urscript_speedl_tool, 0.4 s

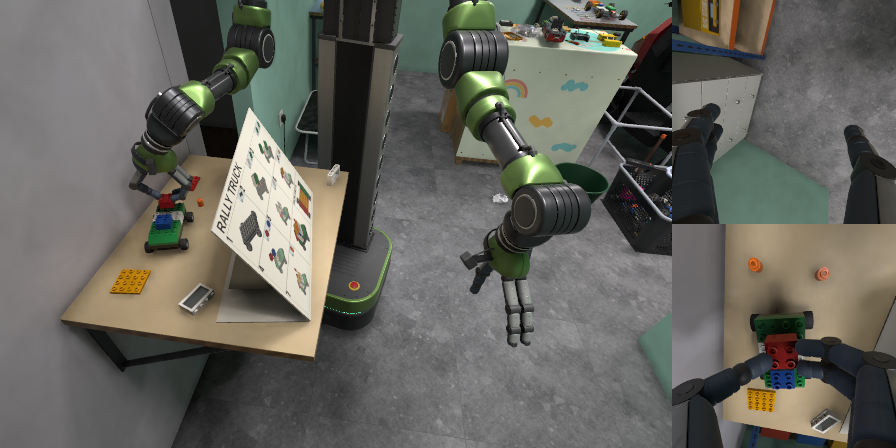R -388 572 677, -4 100 -1, 98 5 18, 21, tips 0 -19 129, 12 19 130, -12 19 130. L 315 556 371, 5 94 -34, -13 34 93, 126, tips 0 75 145, 12 -74 147, -12 -74 147. Base. Camera 662, 3 69 73, 100 -4 0

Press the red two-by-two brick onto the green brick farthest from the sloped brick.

speedl(in_tool([-0.002, -0.001, 0.017, 0.00, 0.00, 0.01]), a=5) # right
rq_move(241) # right
set_thumb([0.000, 0.002, -0.003]) # right
set_index([0.000, 0.000, 0.000]) # right
set_middle([0.000, 0.000, 0.000]) # right
speedl(in_tool([0.000, 0.000, 0.000, 0.00, 0.00, 0.00]), a=5) # left
rq_move(0) # left
set_thumb([0.000, 0.000, 0.000]) # left
set_index([0.000, 0.000, 0.000]) # left
set_middle([0.000, 0.000, 0.000]) # left
set_base([0.000, 0.000, 0.000])
